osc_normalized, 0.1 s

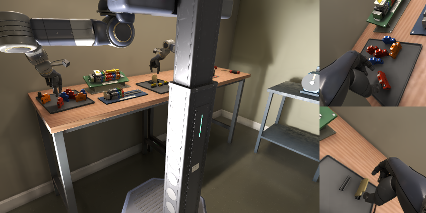R 557 -354 912, 4 0 -100, 100 7 4, 33, tips 15 13 124, 16 79 125, 6 44 74, -10 40 66, -22 39 60. L 465 353 904, 4 -2 -100, -85 52 -4, 23, tips 15 -21 124, 15 -73 126, 6 -43 74, -10 -40 66, -21 -39 60. Base. Camera -579 570 1235, 70 -60 -39, -65 -76 3

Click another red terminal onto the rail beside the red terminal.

[0.000, 0.000, 0.000, 0.000, 0.000, 0.000, 0.30, 0.000, 0.000, 0.000, 0.000, 0.000, 0.000, 0.000, 0.000, 0.000, 0.000, 0.000, 0.000, 0.000, 0.000, 0.000, -0.001, -0.004, -0.021, 0.000, 0.000, 0.000, 0.53, 0.000, 0.000, 0.000, 0.000, 0.000, 0.000, 0.000, 0.000, 0.000, 0.000, 0.000, 0.000, 0.000, 0.000, 0.000, 0.000, 0.000, 0.000]
